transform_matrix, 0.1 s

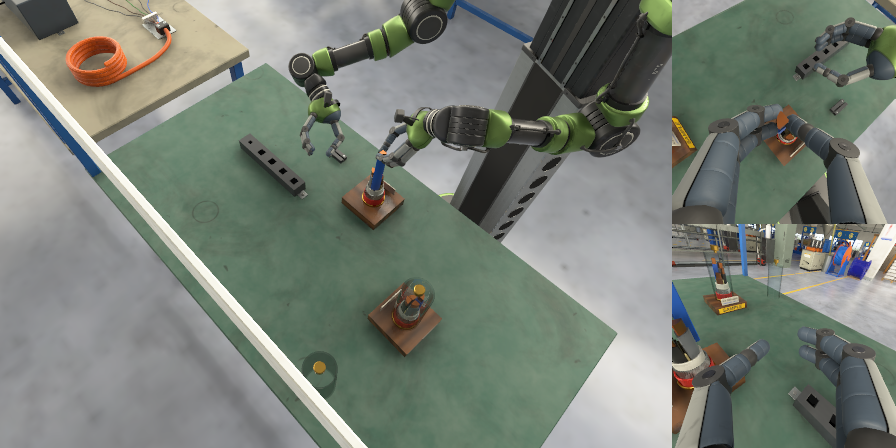R 556 -76 180, 44 86 -27, 89 -39 23, 31, tips 0 -25 145, 12 23 147, -12 24 147. L 438 50 254, 58 -24 -78, -38 -93 1, 4, tips 0 10 144, 12 -10 146, -12 -13 146. Base. Camera 813 612 1039, -21 -46 -86, -93 38 3
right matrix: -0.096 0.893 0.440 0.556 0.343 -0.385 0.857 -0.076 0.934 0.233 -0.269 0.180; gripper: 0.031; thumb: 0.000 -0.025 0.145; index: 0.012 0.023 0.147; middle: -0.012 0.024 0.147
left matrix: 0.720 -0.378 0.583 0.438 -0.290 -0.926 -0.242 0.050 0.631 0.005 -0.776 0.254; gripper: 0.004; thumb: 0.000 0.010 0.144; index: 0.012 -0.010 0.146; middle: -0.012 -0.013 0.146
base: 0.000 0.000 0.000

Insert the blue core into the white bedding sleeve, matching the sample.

right matrix: -0.096 0.893 0.440 0.556 0.343 -0.385 0.857 -0.076 0.935 0.233 -0.269 0.180
left matrix: 0.731 -0.373 0.571 0.433 -0.284 -0.928 -0.243 0.039 0.621 0.015 -0.784 0.251; gripper: 0.000; thumb: 0.000 -0.017 0.129; index: 0.012 0.014 0.132; middle: -0.012 0.013 0.132
